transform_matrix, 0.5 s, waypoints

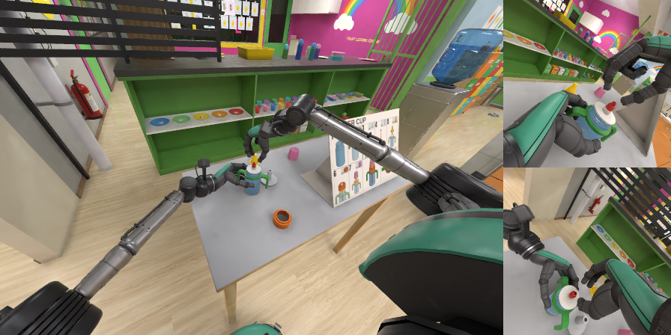R 533 -276 155, 4 1 -100, 95 32 4, 26, tips 15 26 124, 24 67 125, 7 68 125, -10 40 66, -22 39 59. L 526 -261 66, -42 -86 -29, -90 44 -1, 55, tips 15 -10 125, 21 -80 125, 5 -80 126, -13 -78 121, -27 -75 109. Base. Head -27 33. Camera 141 -40 489, 66 -38 -65, -45 -89 6
right matrix: -0.321 0.946 0.038 0.533 0.947 0.321 0.014 -0.276 0.001 0.040 -0.999 0.155; gripper: 0.026; thumb: 0.015 0.026 0.124; index: 0.024 0.067 0.125; middle: 0.007 0.068 0.125; ring: -0.010 0.040 0.066; little: -0.022 0.039 0.059
left matrix: -0.133 -0.900 -0.415 0.526 -0.257 0.436 -0.863 -0.261 0.957 -0.008 -0.289 0.066; gripper: 0.055; thumb: 0.015 -0.010 0.125; index: 0.021 -0.080 0.125; middle: 0.005 -0.080 0.126; ring: -0.013 -0.078 0.121; little: -0.027 -0.075 0.109
base: 0.000 0.000 0.000
head: -0.470 0.577

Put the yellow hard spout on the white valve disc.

right matrix: -0.316 0.948 0.035 0.616 0.949 0.316 0.013 -0.328 0.001 0.037 -0.999 0.115; gripper: 0.027; index: 0.024 0.068 0.125; little: -0.021 0.039 0.060
left matrix: -0.131 -0.899 -0.417 0.527 -0.260 0.437 -0.861 -0.261 0.957 -0.004 -0.292 0.065; gripper: 0.041; thumb: 0.013 -0.024 0.124; index: 0.020 -0.072 0.124; middle: 0.004 -0.075 0.124; ring: -0.012 -0.077 0.122
head: -0.469 0.576
